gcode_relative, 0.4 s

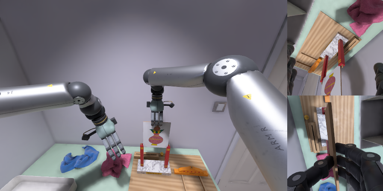R 606 -150 421, -14 1 -99, -97 19 14, 0, tips 0 -9 144, 23 6 147, 0 7 147, -23 7 146. L 531 83 385, 10 -28 -96, 95 33 0, 126, tips 0 76 145, 23 -74 147, 0 -74 147, -23 -74 147. Base. Camera 149 -11 782, 92 -12 -36, -13 -99 0

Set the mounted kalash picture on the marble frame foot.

T1 G91 G1 X0.1 Y4.0 Z-21.5 A-0.3 B0.1 C0.0 S0.0
